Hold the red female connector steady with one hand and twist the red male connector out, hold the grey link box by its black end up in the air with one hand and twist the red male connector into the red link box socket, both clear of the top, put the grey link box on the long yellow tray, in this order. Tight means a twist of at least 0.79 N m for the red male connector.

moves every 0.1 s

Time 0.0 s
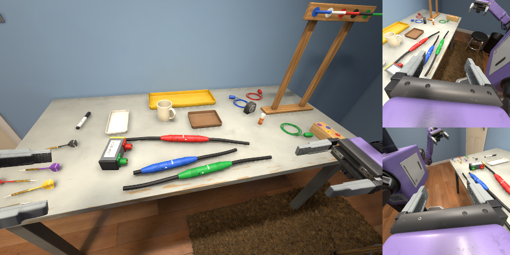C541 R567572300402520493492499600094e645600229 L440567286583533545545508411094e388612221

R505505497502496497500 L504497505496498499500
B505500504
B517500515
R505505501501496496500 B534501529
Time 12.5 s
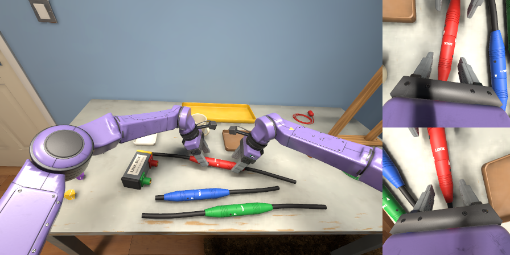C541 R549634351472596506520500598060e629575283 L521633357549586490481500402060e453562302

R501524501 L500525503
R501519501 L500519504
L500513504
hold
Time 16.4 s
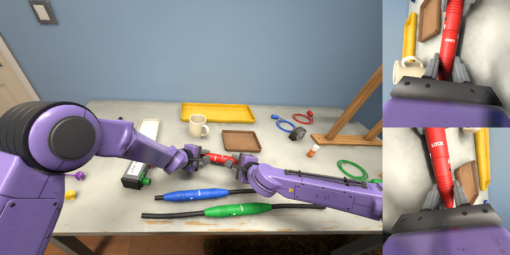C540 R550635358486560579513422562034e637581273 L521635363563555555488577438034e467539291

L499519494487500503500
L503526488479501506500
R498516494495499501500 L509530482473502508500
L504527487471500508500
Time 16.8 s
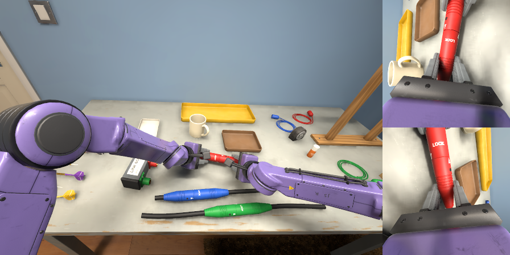C541 R550635357486562577514424564034e636581273 L521635363562561549485570430034e459542294

R499516494 L500526489470498508500
L498525487469498507500
L499525485468498506500
R500516494 L499525484467498504500
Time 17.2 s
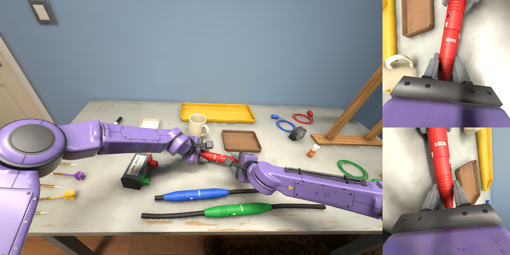C541 R549635357486563577514424564034e636581273 L521636364557575535480553418034e441558300

L499524484471498503500
hold
hold
hold
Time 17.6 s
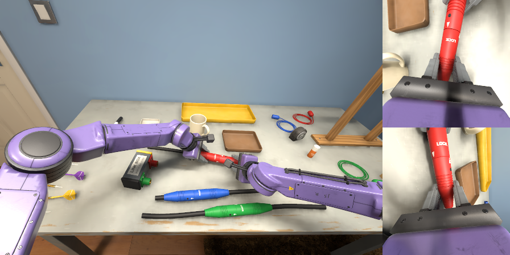C541 R550635357487562577511423563034e636580273 L521637363555581522480539410034e442563301

L500521488
hold
R500515495 L500519489
R501509499 L501508493
R502502503 L502496496
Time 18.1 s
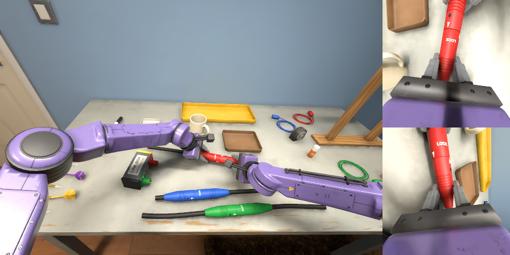C541 R550635357486562577511423563034e637580273 L521637363554581522480537409034e442563301

R502496503499501503500 L502490497491498500500
R502490503503501503500 L502483498493499500500
R501478505511499501500 L502472498495498500500
R502469506518497499500 L503465497494496499500
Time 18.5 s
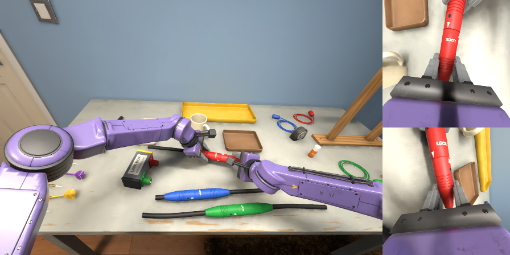C541 R550632357485561577513423563034e638579271 L521633361552584517480531407034e443561301

R502461507523496498500 L503459496493495500500
R504456507525495498500 L503452496493495500500
R505454506525495497500 L504451495493495500500
R506455505525495497500 L505453495492495500500
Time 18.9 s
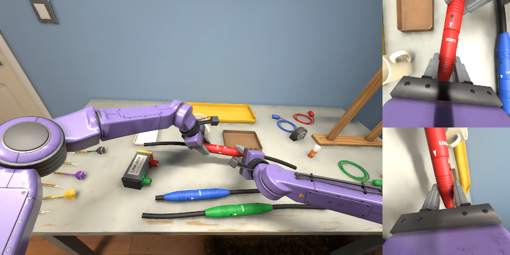C541 R550619357483542589509410544034e640579266 L520619360550585514485525404034e444554299

R506459504525495496500e486496525 L504459494489495500500
R506465502524495496500 L504465494485496500500
R505470501523496496500 L503472493481496500500
R505474501523497497500 L503475494478496500500
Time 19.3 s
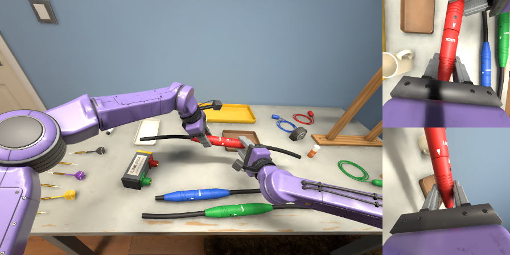C541 R550608357480522596505403523034e642580262 L520609358549587507489514402034e447551298

R505476500523497497500 L503478494476496500500
R505477500522497499500 L503479494475495500500
R504479499521497499500 L503480495475495500500
R504480499519497500500 L503481496475496500500
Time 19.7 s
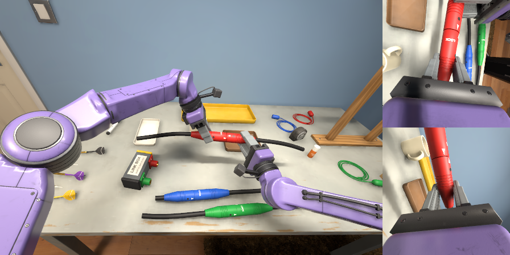C541 R549599356476497597501400497034e643581261 L520600355548586485494486401034e454552298

R504485499515498501500 L503485499475497500500
R504490500510498502500 L502490502475497501500
L500495505476497501500
R506499502504499502500 L500499508479497500500
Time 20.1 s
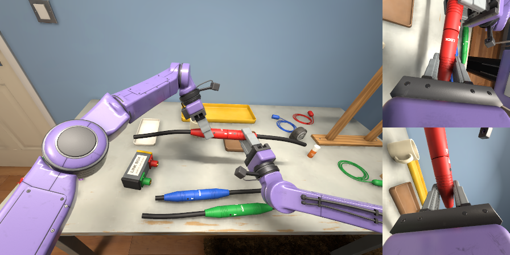C541 R549594355474485595501401484034e643582261 L519596353549580464497461408034e465558299

L505499507481498500500
L505496509487497499500e512530503
L506495509491498499500e496518503
L498450518498495489500e468487506
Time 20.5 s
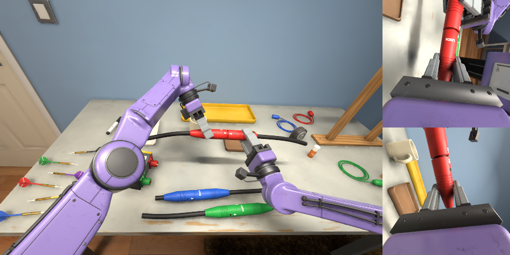C541 R549593355474483595500402482034e643582260 L519596351551573454499447415034e478570298

L493466521497494491500e453480510
L501515512494499502500e471503509
L497492515497500495500e456487510
L509518508499505504500e460487508
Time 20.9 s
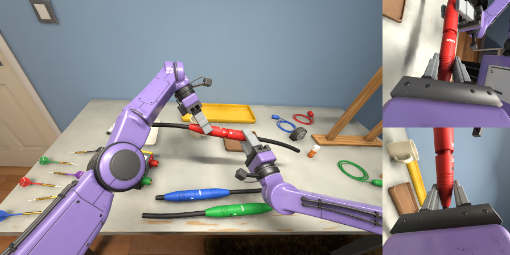C541 R549595355474484595499401483035e643582261 L518593352556569453501443418034e478570299

L511507507501506504500e458479507
L510513503e455483507
L511555495495510513500e479511507
L508507507499504502500e459487506
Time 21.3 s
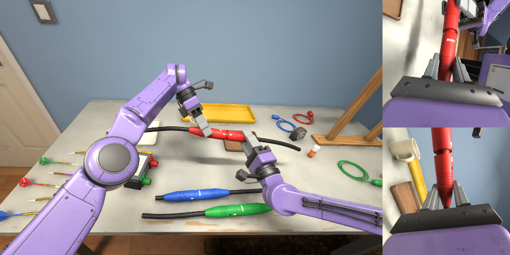C541 R550596355474485595499401484034e643582261 L518595351552571453501444417034e475568299

L511548500496507511500e481511508
L507481519503498498500e456478506
L507484516e463486506
Le457477507
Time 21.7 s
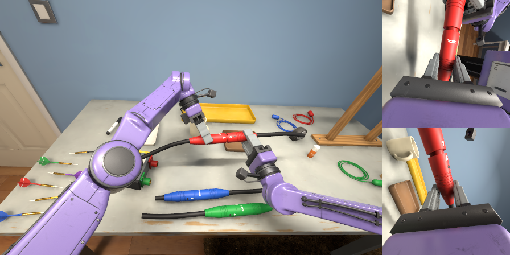C541 R550594356475483595500402482034e643582261 L518598349549571450499443418034e475569299

Le463486506
hold
L506496515
L507495515
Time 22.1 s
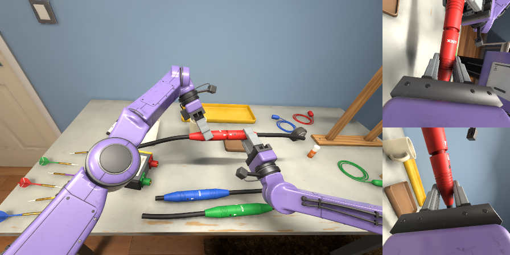C541 R550593355475482595500402481034e643582261 L518596350549573452500445417034e476568299

hold
L507495514
hold
hold
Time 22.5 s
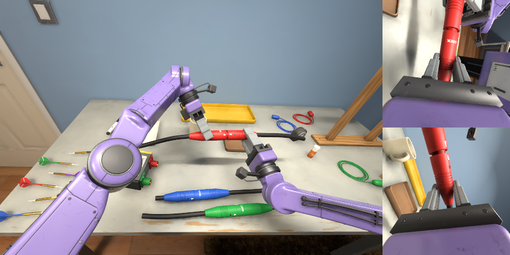C541 R550593355475482595500402481034e643582261 L518596350549573452500445417034e476568299

L502498514
L504545504495503507500
L510545499498508512500
L486500517499500498500
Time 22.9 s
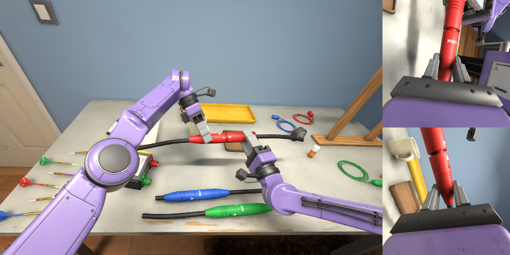C541 R550596355474485595499401484035e643582261 L518602349547572449499442418034e475570300

L474481524501498497500
R502496502500499505500 L461473527502495495500
R505504502496501503500 L453489518503498498500
R513508506491503503500 L447498511507500501500
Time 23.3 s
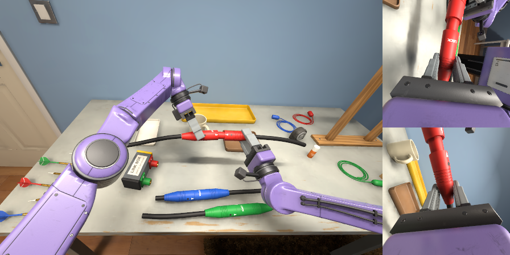C541 R549595355474485595500401484034e643582261 L509597352550572451499444417034e467566301

R508513506484502501500 L449500503511501500500
R506517506477502501500 L446500500515500500500
R504522504470502501500 L444499499517499499500
R505525504466502502500 L443501500518498500500
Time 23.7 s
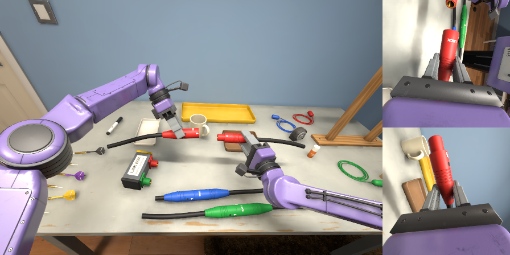C541 R550599356477505597501400506034e643580260 L493597353551577461498456410034e441557299

R507528503464502502500 L443501501518499500500e406490462
R508530503462502503500 L443502501518499500500e414495459
R508532501461503504500 L443502501518499500500e420500456
R508533499460504504500e470475551 L443502501518499500500e425505454
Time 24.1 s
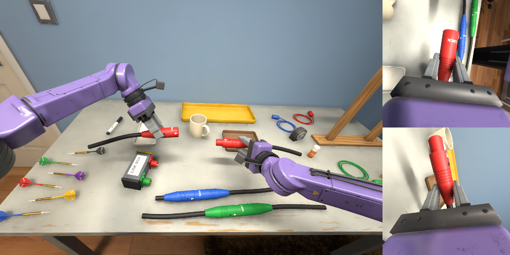C541 R550608356479542588504410544034e642576262 L475597353553582478500474403034e421552291

R506532498460504505500e467476554 L443501502518498500500e430510452
R504531497460504505500 L444500502517499500500e436513452
R500530494460503505500 L448501502516499500500e443516453
R500529493460504505500 L453500502514499500500
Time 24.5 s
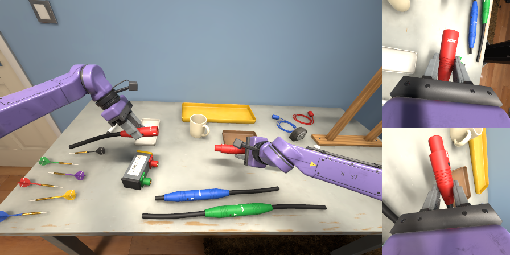C541 R550618355479573565510436576033e640573268 L458597353554584495501493400034e406553281

R500527492461503506500 L464501501511499501500
R500525493461503507500 L475500501508499501500
R499524493463503507500 L487501501
R499523494466503506500
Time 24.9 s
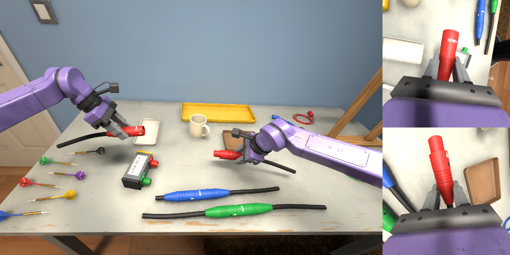C541 R550626353476592532517472594034e635572276 L448597353555584504502504400034e399554274

R499525496472502505500 L499500502501500501500
R500527497479501504500
R500528499487501503500
R501527499
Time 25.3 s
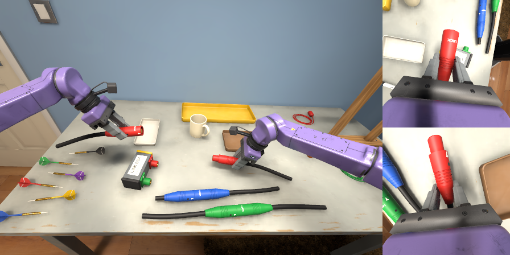C541 R549633351472596508520498598034e630574282 L447597353555584505502505400034e399555273

R501522500
R501517501
hold
R501507501500500500519
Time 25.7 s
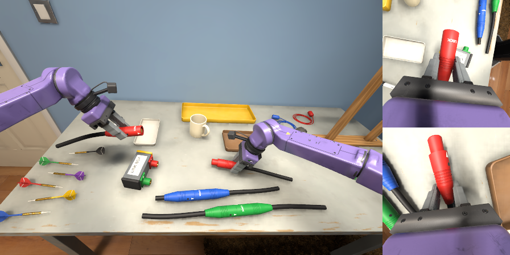C541 R549639351471596506520500598033e629576283 L447597354555584505502505400034e399555274

hold
hold
hold
R501502501499499501500
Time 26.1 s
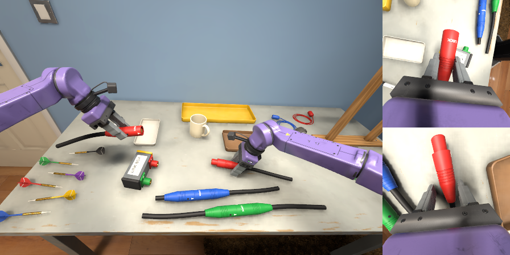C541 R549639351472596507521499598052e629576283 L447597354555584505502505400034e399555274

hold
hold
hold
hold
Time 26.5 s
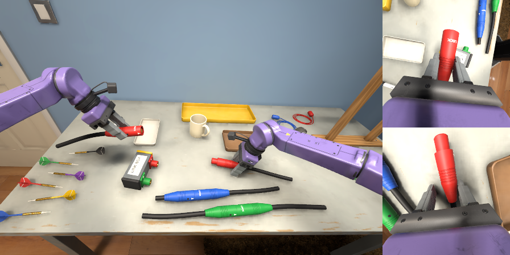C541 R549639351471596506520500598052e629576283 L447597354555584505502505400034e399555274

hold
R501498502
R501493502
R500484501
R498476499499498500500
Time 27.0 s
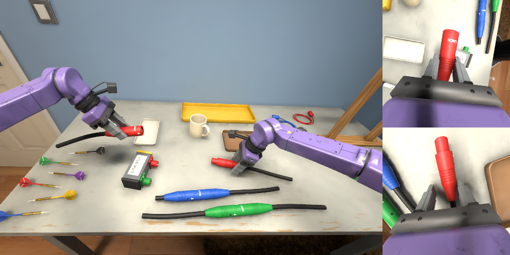C541 R549637351471596506520500598052e629575283 L447597354555584505502505400034e399555274

R492471493499494498500
R484468487499489497540
R471471476499481495540e459472532
R461474468498475493527e450471537
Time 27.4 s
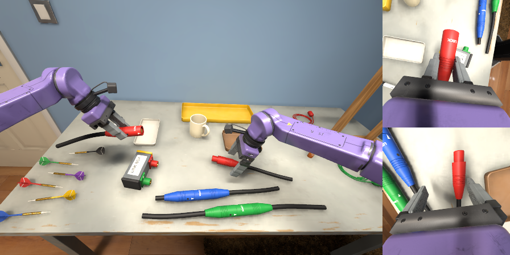C541 R543627346474597502508500600093e628571284 L447597354555584505502505400034e399555274

R452478461499471492500
R449481459499469491500
R449482457500470491500
R450482457500470491500
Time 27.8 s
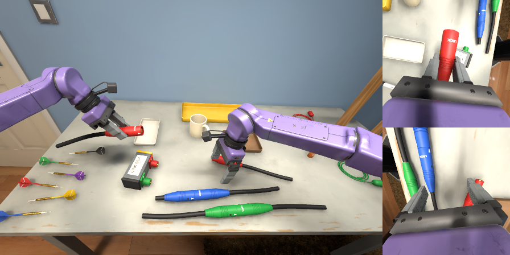C541 R527620334484599495476501597094e620565289 L447597354555584505502505400034e399555274

R449482458501471492500
R450481459502472492500
R450480461503471493500
R451479463504471493500
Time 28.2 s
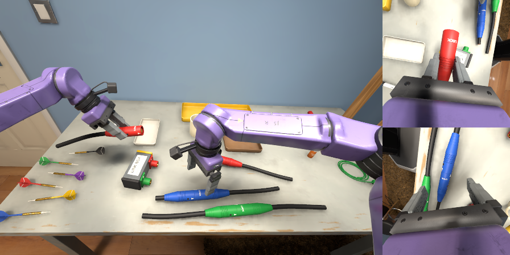C541 R508614319496600494446503584094e606557296 L447597354555584505502505400034e399555274

R456482464504471494500
R462485466504473494500
R473488474503478496500
R485491483502484497500
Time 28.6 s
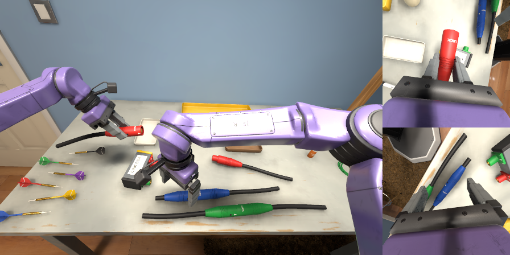C541 R494610308504600499424504565094e590549299 L447597354555584505502505400034e399555274

R496495491
hold
R510499501500499500500
hold
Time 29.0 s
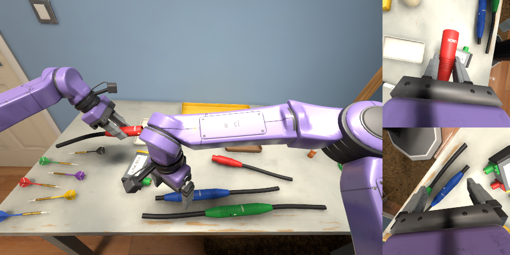C541 R491609306505600500420505560094e585547299 L447597354555584505502505400034e399555274

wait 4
R513500502
R513499501
hold
hold
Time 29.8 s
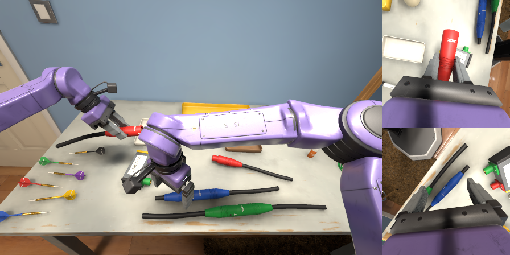C541 R491609306506600500420505560094e585547298 L447597354555584505502505400034e399555274

hold
hold
B503500506
B510500519
L500501501 B520501535
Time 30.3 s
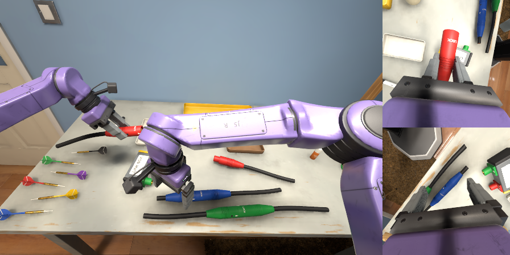C541 R490608306505600500420504560094e584547299 L447597354554584505502505400034e398555274

L499504502 B528501547
R511501504 B535501554
R512501503 B539502561
B542502570
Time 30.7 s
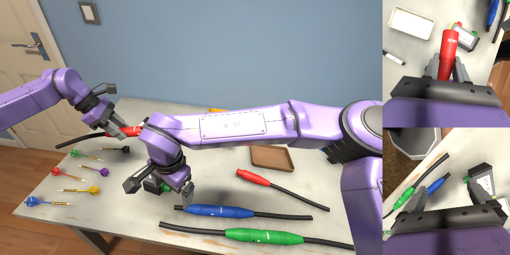C541 R490609305505600500420505560094e584547298 L446598353554584505502505400034e398555273

L500500500 B542502572
R506500499500500500500 B540502569
R501500496 B536501564
R494501491 B530501553
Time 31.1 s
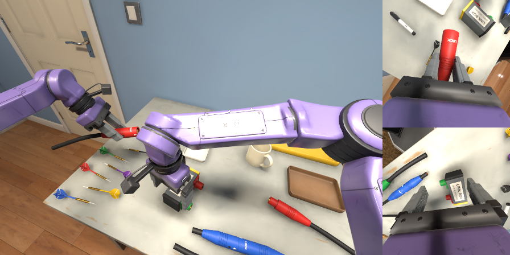C542 R487608302504600498420504560094e576546292 L441598350554584505502504400034e388555265

R488501487501498498500 B523500540
R484500486 L491498489 B514500526
R483498487502500499500 L490497487
L490497486
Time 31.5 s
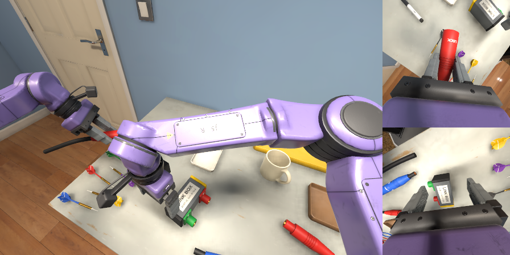C543 R476608295505600498420505559094e556543285 L432597344554584504502504400034e374557252

hold
R498500496 L499499495
L503501500
L507501502498500502500
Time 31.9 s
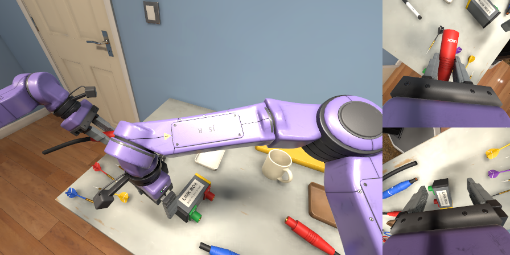C542 R478608298506600501420504560094e565544291 L435597346555583506502505400034e382557259

hold
L514500505
hold
hold
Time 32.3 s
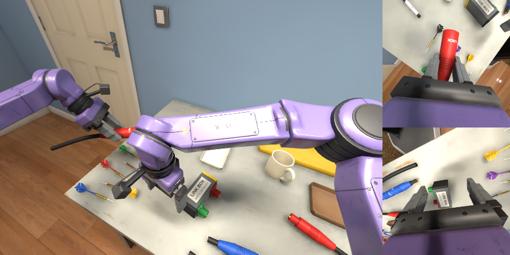C541 R487608304506600501420504560094e582546299 L444598352555583505502504400034e397555272

L514502508500500502500
R515504503
R514502500
R513503505499500501500 L505500499500500501500
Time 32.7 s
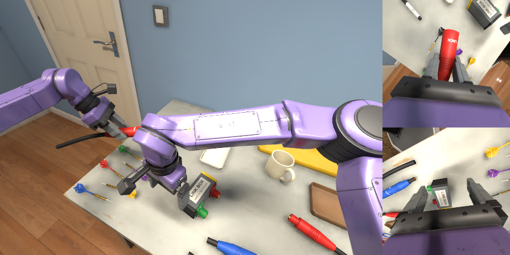C541 R487609304504600500420504560094e580547297 L446598353554584505502504400034e396555272

hold
hold
R500502495 L498499496
hold
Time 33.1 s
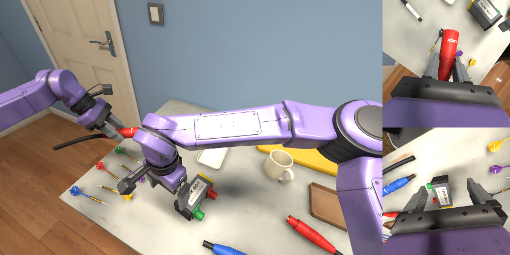C542 R485609303503600498420503560094e574547293 L442598350553584504502504400034e388555266

hold
R498502494501500500500
R501506493
R508514492502500501500
